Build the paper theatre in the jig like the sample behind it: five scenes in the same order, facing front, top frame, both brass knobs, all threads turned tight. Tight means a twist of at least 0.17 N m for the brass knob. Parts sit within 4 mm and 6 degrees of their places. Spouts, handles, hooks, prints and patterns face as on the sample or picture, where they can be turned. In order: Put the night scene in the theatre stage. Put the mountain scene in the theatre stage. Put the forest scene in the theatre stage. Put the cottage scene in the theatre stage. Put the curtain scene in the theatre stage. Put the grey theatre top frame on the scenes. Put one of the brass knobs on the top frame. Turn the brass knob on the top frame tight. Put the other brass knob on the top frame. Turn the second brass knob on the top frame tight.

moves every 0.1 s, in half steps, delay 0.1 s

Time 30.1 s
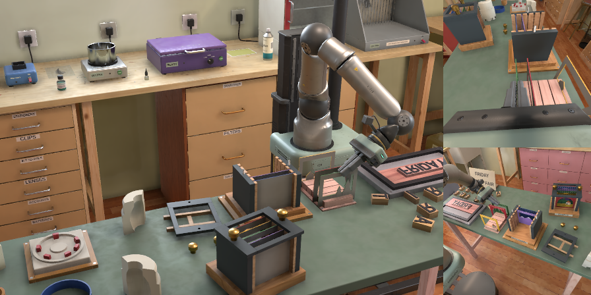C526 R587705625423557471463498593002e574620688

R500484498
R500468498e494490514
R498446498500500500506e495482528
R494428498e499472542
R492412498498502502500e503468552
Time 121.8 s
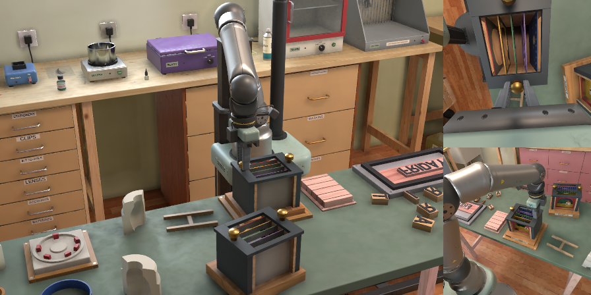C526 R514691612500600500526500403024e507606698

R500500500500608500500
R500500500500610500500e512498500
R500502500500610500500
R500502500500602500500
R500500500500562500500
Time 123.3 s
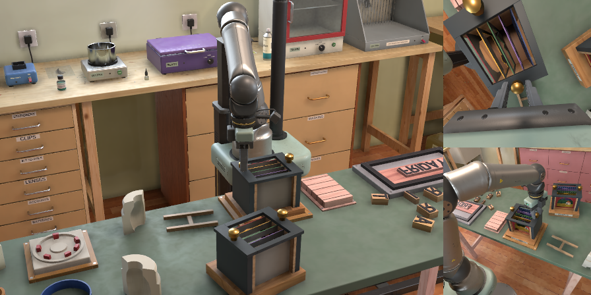C526 R514691612500600500512500401032e509605698

R502500500500390500500e474506499
R500500500500390500500
R498500500500392500500e466510497
R502500500500392500500
R498500500500390500500e458514495
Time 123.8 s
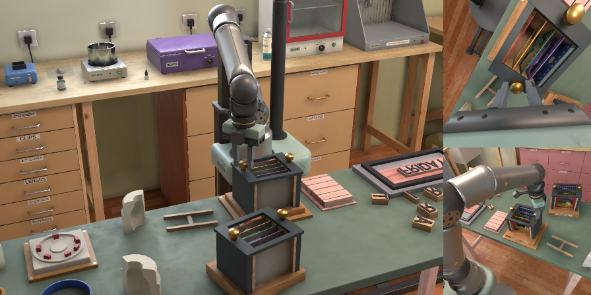C526 R514691612500600500592500461032e502607698

R500500500500390500500
R500500500500392500500e450522491
R500500500500392500500
R500500500500390500500e442530487
R500500500500390500500
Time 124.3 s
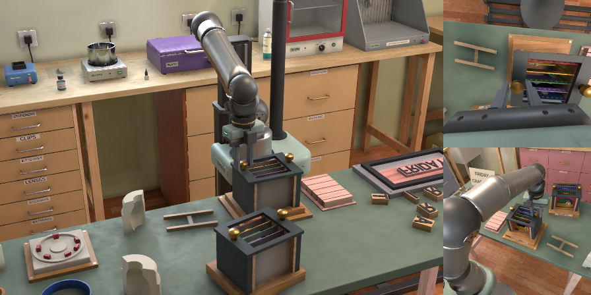C526 R514691612500600500580500560032e489612697

R500502500500392500500
R500500500500392500500e444544481
R500500500500392500500
R500500500500390500500
R500500500500390502500e451550475
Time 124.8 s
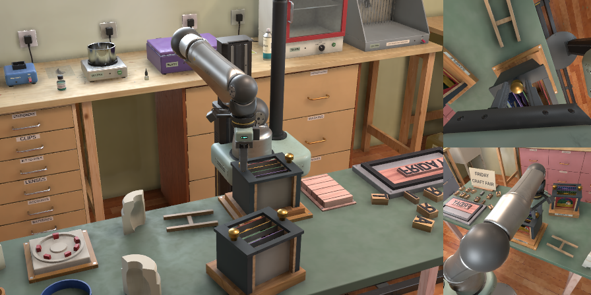C526 R514691612500600500488500599032e473623692

R500502498500392500500
R500502498500400500500
R500500500500438500500
R500500502500478500500
hold
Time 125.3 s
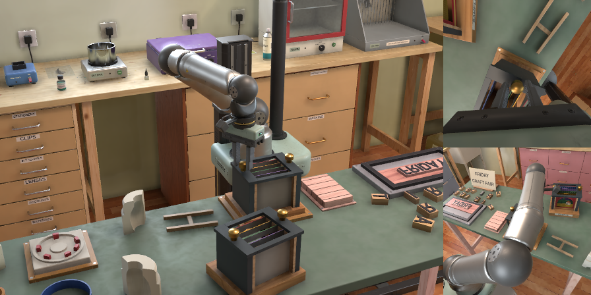C526 R514691612500600500420500560032e463635686

R500500500
R500500500500502500492
hold
R500500500500500500492
hold
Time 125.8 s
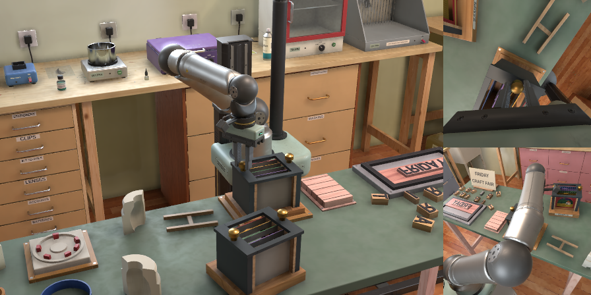C526 R514691612500600500420500560025e463635686

R500500500500508500492
R500500500500546500500e512482510
R500500500500588500500
R500500500500606500500
R500500500500608500500
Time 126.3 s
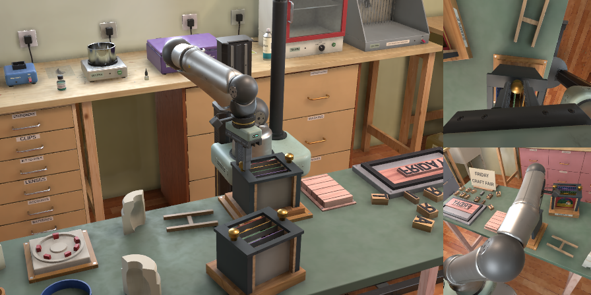C526 R514691612500600500454500589024e466631688

R500500500500608500500e547454521
R500500500500608500500
R500500500500610500500
R500500500500610500500e556462517
R500502500500608500500
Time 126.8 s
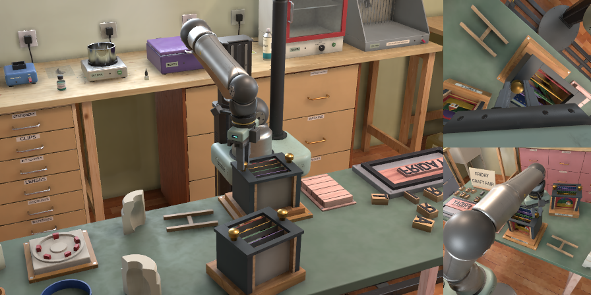C526 R514691612500600500554500584024e480617695

R500502500500608500500
R500502500500608500500e554474509
R500502500500608500500
R500502500500608500500
R500502500500610500500e540486503
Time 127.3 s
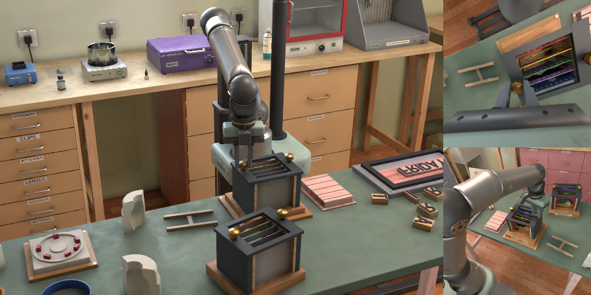C526 R514691612500600500600500496024e496609698

R500502500500610500500
R500502500500608500500
R500502500500608500500e524494501
R500502500500608500500
R500502500500610500500
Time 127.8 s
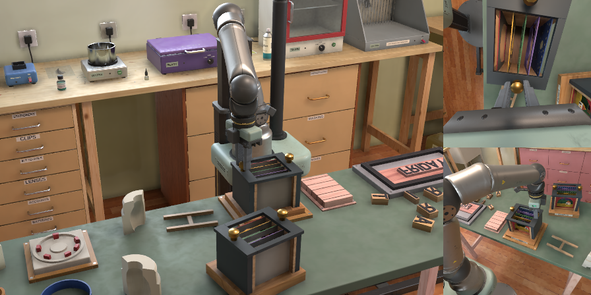C526 R514691612500600500547500412024e506606698

R500502500500610500500
R500502500500608500500e512496500
R500502500500608500500
R500502500500608500500
R500502500500600500500
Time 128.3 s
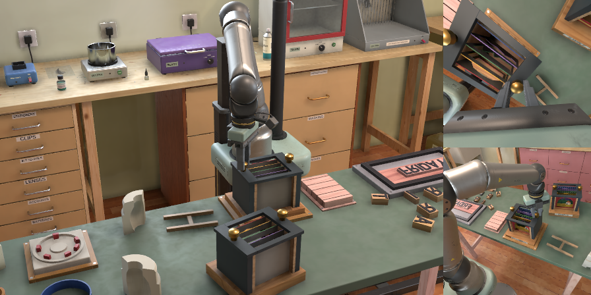C526 R514691612500600500447500415024e511605698

R500502500500564500500
hold
hold
hold
R500502500500452500510e490502500
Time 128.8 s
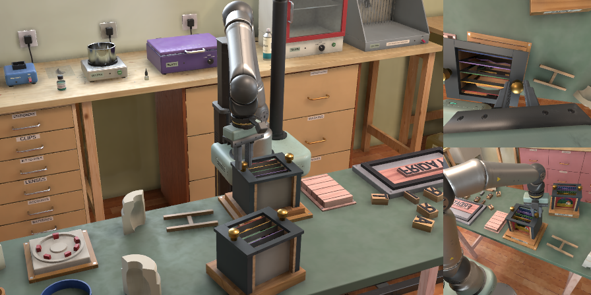C526 R514691612500600500419500441024e513604698

R500502500500406500508
R500502500500390500500
R500500500500390500500e482504500
R500500500500390500500
R500500500500390500500
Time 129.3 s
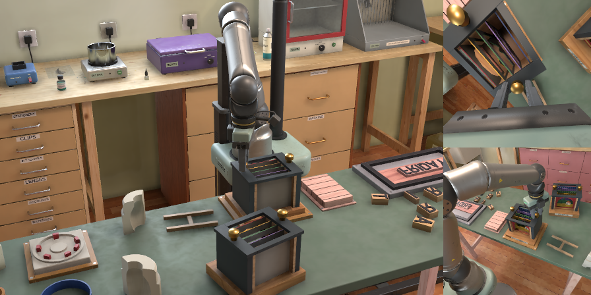C526 R514691612500600500493500400032e510605698

R502500500500392500500e478504501
R500500500500392500500
R498500500500392500500e470508499
R500500500500392500500
R500500500500390500500
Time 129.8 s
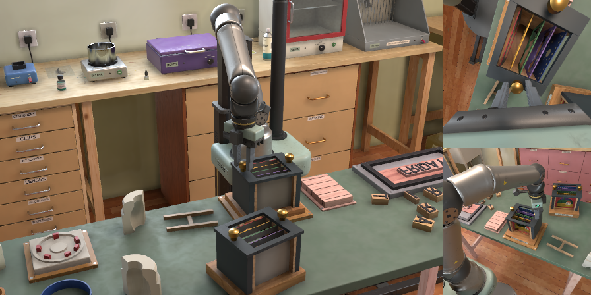C526 R514691612500600500582500443032e504607698

R500500500500390500500e460512495
R500500500500392500500
R498500500500392500500e448522493
R502500500500390500500
R500500500500392500500
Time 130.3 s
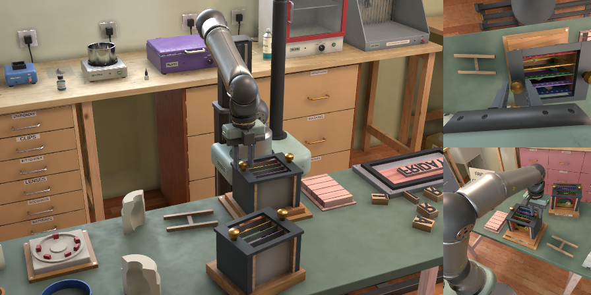C526 R514691612500600500590500543032e492610697

R500500500500392500500e442534485
R500500500500390500500
R498500500500392500500e442542481
R502500500500392502500
R500502500500392502500
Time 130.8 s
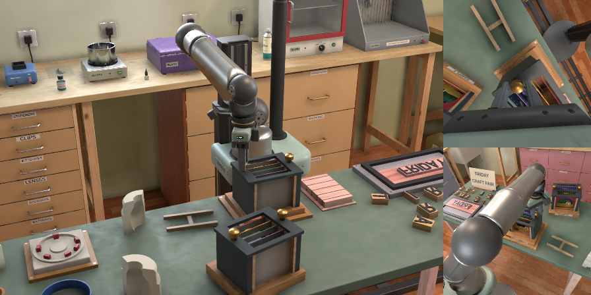C526 R514691612500600500509500600032e476620693

R500502500500392500500e449552475
R500500500500390500500
R500500500500398500500
R500500500500438500500
R500500500500480500500
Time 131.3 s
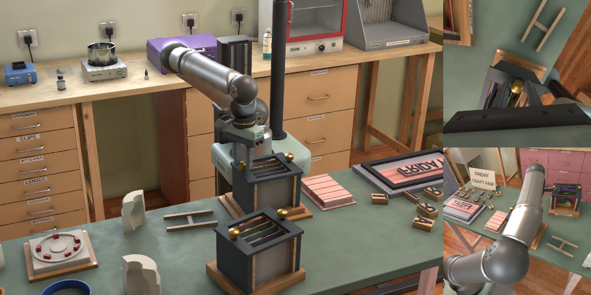C526 R514691612500600500422500563032e464633687

hold
hold
R500502500500500500492
hold
R500500500500500500492
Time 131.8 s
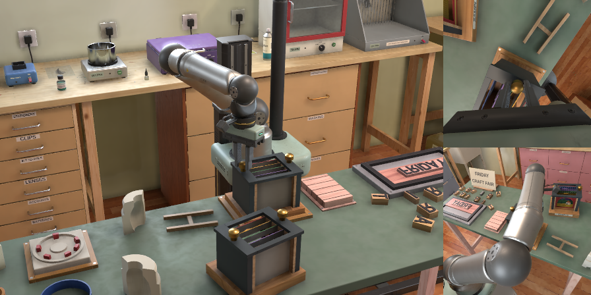C526 R514691612500600500420500560025e463634687

hold
R500500500500508500492
R500500500500546500500e512482508
R500500500500588500500
R500500500500606500500
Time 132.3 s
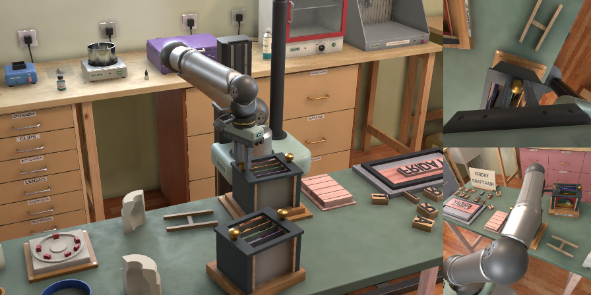C526 R514691612500600500437500578024e464633687

R500500500500608500500
R500500500500608500500e549456521
R500500500500610500500
R500500500500610500500
R500500500500608500500e556462517
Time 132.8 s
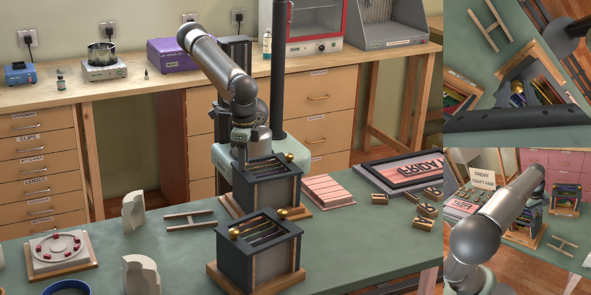C526 R514691612500600500536500593024e477619694

R500502500500608500500
R500502500500608500500
R500502500500608500500e552474509
R500502500502610500500
R500502500502608500500
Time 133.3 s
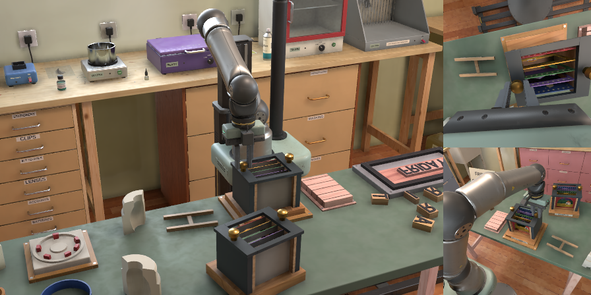C526 R514691612500600500599500516024e493610697

R500502500500608500500e540486503
R500502500500608500500
R500502500500608500500
R500502500500610500500e524494501
R500502500500610500500
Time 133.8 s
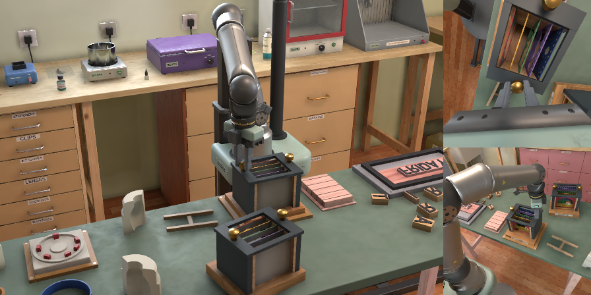C526 R514691612500600500564500423024e505606698

R500502500500608500500
R500502500500608500500
R500502500500608500500e512498500
R500502500500608500500
R500502500500608500500
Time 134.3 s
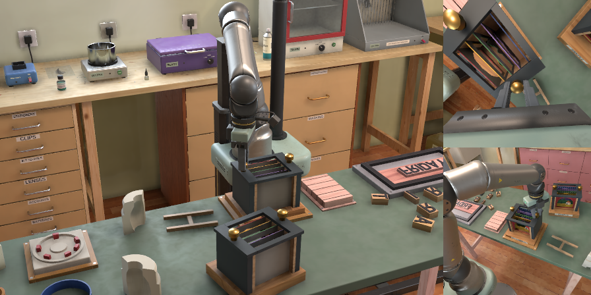C526 R514691612500600500466500406024e510605698

R500502500500602500500
R500502500500564500500
hold
hold
hold
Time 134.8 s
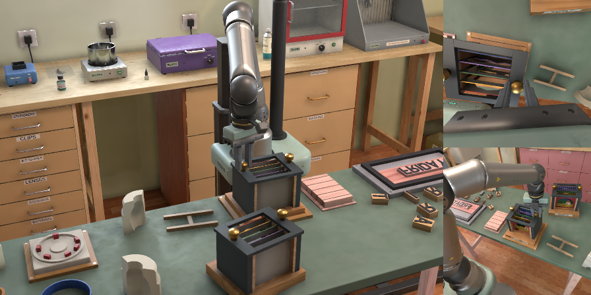C526 R514691612500600500419500441024e513605698

R500502500500454500510
R500502500500406500508e484502500
R500500500500390500500
R498500500500390500500
R502500500500390500500e480504499
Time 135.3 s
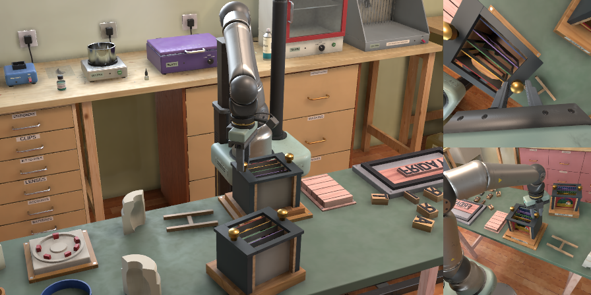C526 R514691612500600500472500404032e511605698

R500500500500392500500
R498500500500392500500
R502500500502390500500e476506499
R500500500502390500500
R500500500500392500500e468508499
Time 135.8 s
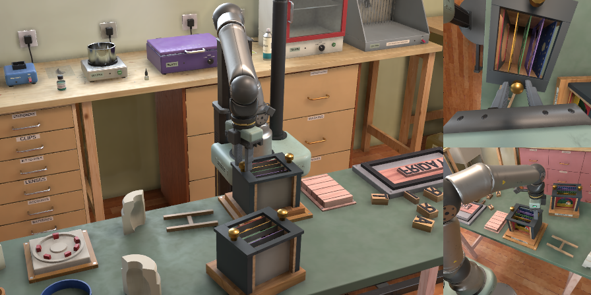C526 R514692612500600500569500428032e505606698

R500500500500392500500
R498500500500390500500
R500500500500390500500e456516497
R500500500500392500500
R500500500500392500500e446524491
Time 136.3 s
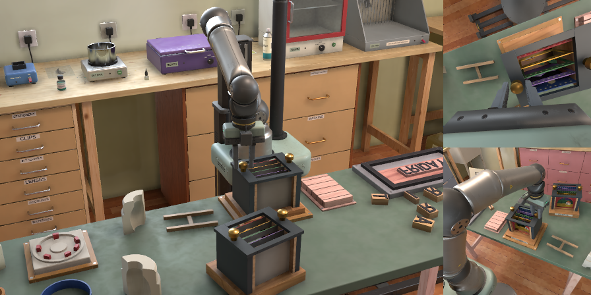C526 R514691612500600500597500523032e496609697

R502500500500392500500
R500500500500392500500
R500500500500392500500e440538486
R500500500500392500500
R498502500500392500500
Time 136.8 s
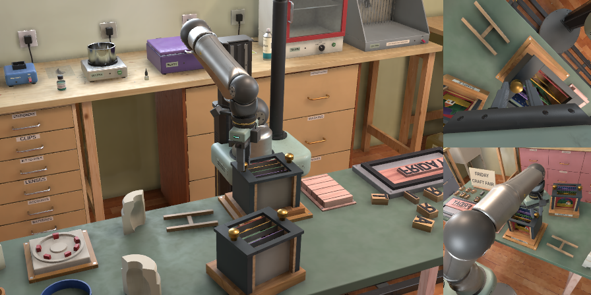C526 R514691612500600500529500596032e480617695

R500500500500390500500e447548477
R500500500500392500500
R500502498500392500500
R502500500500398500500e461550475
R500500500500438500500
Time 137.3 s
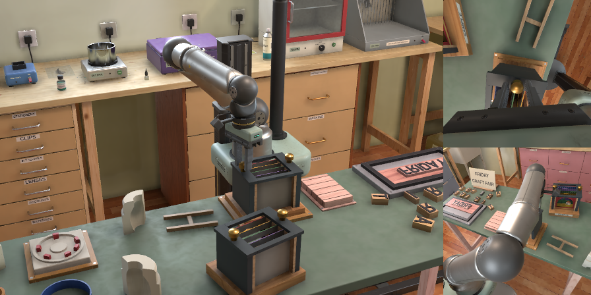C526 R514691612500600500433500574032e466630689

R500500500500480500500
hold
hold
R500500500500500500492
hold
hold
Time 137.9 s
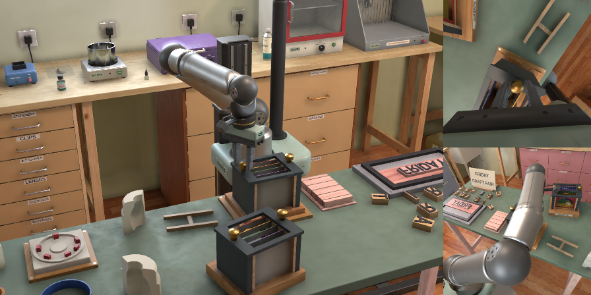C526 R514691612500600500420500560032e463634687

R500500500500500500492
hold
R500500500500500500492
R500500500500508500500
R500502500500546500500
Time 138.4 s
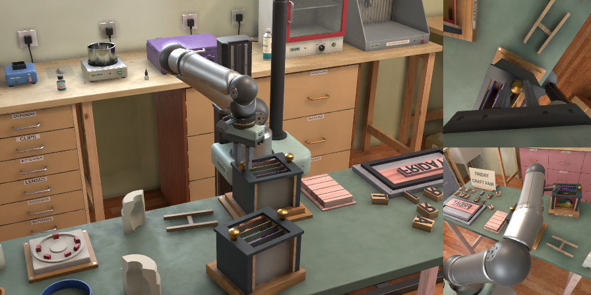C526 R514691612500600500420500560024e463634687

R500502500500588500500
R500502500500606500500e541452523
R500502500500608500500
R500502500500608500500
R500502500500610500500e552456519
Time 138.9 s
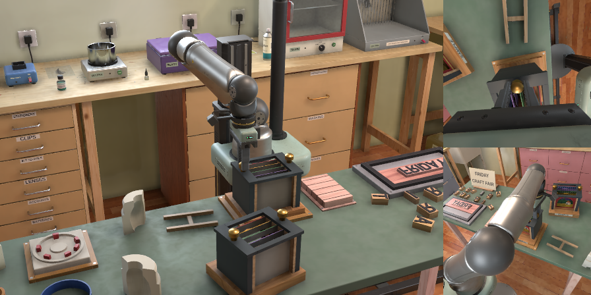C526 R514691612500600500484500599024e472624692

R500502500500610500500
R500502500502608500500
R500502500502608502500e558468513
R500502500502608502500
R500502500500608500500e552476509
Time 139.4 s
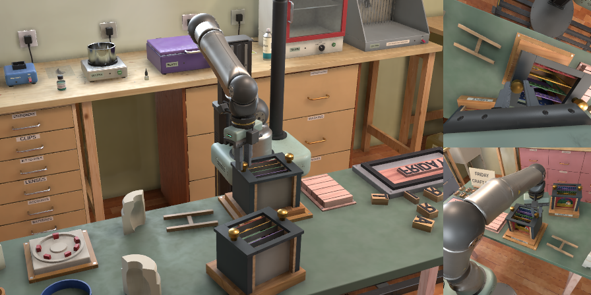C526 R514691612500600500578500563024e488613696

R500502500500610500500
R500502502500608500500
R500502500500608500500e538486503
R500502502502610500500
R500502502502610500500
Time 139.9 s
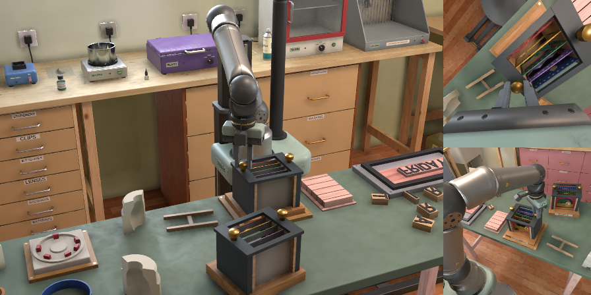C526 R514691612500600499594500465024e501607698

R500502502500608500500e524494499
R500502502500608500500
R500502502500608500500
R500502500500608500500
R500502500500608500500
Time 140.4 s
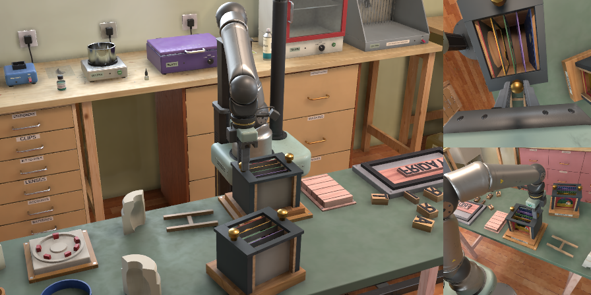C526 R514691612500600500517500401024e509605698

R500502502500608500500e510500500
R500502502500610500500
R500502502500602500500
R500502500500562500500
R500502500500522500500
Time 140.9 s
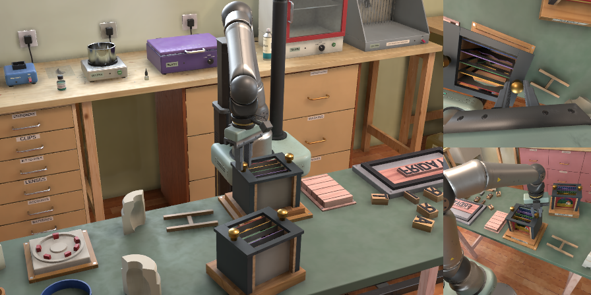C526 R514691612500600500425500434024e513605698

hold
hold
R500502500500454500510
R500502500500408500508
R500502500500394500500e482502498
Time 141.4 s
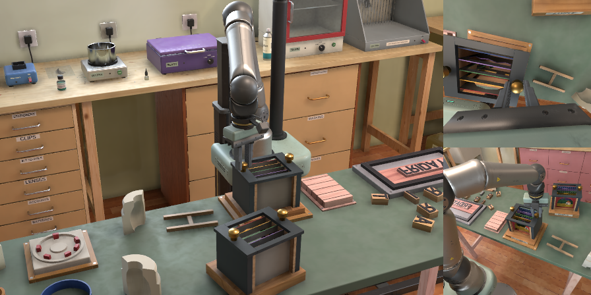C526 R514691612500600500427500432033e513605698

R500500500500394500500
R500500500500396500500
R502500500500396500500e480504499
R500500500500396500500
R498500500500394500500
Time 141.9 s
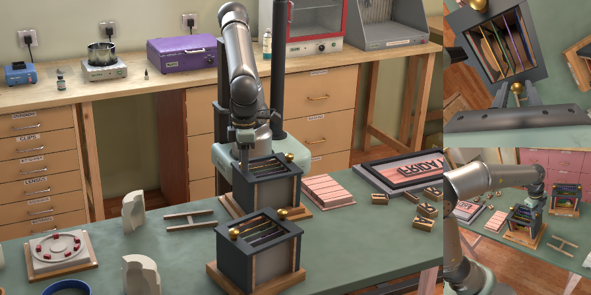C526 R515692612500600500518500402032e508605698

R500500500500394500500e476508499
R500500500502396500500
R498500500500396500500e468510497
R502500500500396500500
R500500502500396500500e462512497
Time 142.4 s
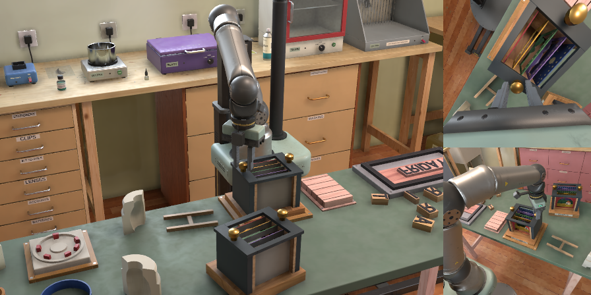C526 R514692612500600500593500463032e501607698

R500500500500396500500
R498500500500396500500e452520493
R500500500500396500500
R500500500500396500500e444528489
R500500500500394500500
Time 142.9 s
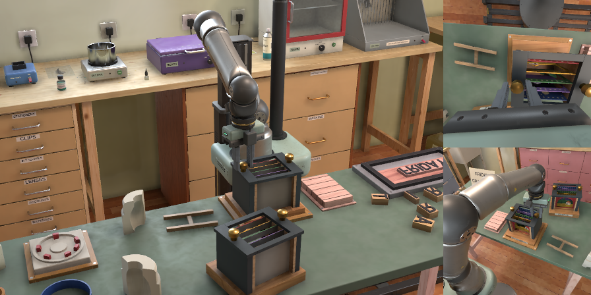C526 R514692612500600500582500558032e489612697

R500502498500396500500
R500502500500396500500e446540483
R500500500500396500500
R500500500500396500500
R502500500500396500500e451548477
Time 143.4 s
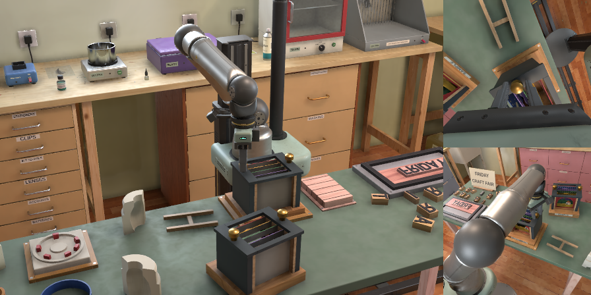C526 R514692612500600500495500600032e474622692

R500500500500402500500
R500500500500440500500
hold
R500500500500498500500
hold
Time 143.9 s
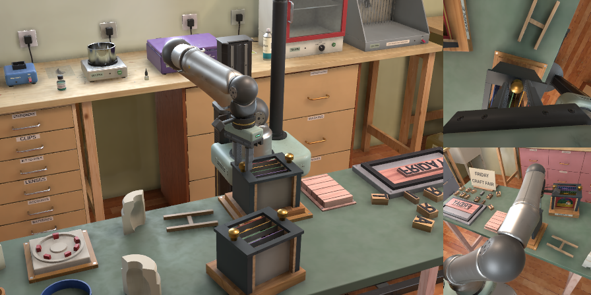C526 R515691612500600500434500575032e466631688

R500502500500500500492
hold
R500500500500500500492
hold
R500500500500508500492
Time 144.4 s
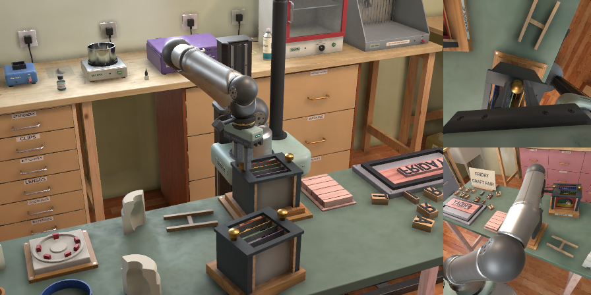C526 R514692612500600500434500575024e466631688

R500500500500546500500
R500500500500584500500e532464517
R500502500500600500500
R500502500500604500500
R500502500500606500500
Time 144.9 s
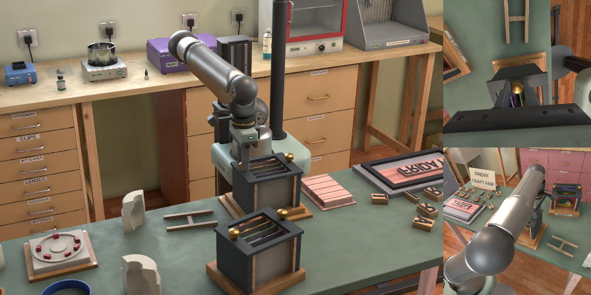C526 R514692612500600500481500598024e472624692

R500502500500604500500e552462517
R500502500500604502500
R500502500502604502500
R500502500502604500500e552472509
R500502500500604500500
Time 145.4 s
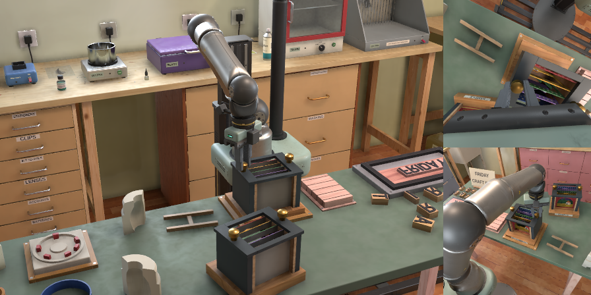C526 R514692612500600500573500569024e488613696

R500502500500604500500e546480505
R500502500500604500500
R500502500500604500500
R500502500500604500500e532490501
R500502500500604500500
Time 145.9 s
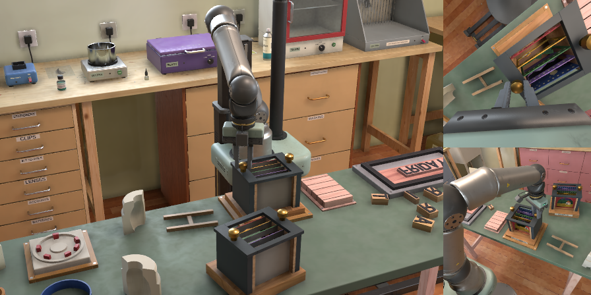C526 R514692612500600500597500476024e501607698

R500502500500604500500
R500502500500604500500
R500502500500604500500e516496500
R500502500500604500500
R500502500500604500500
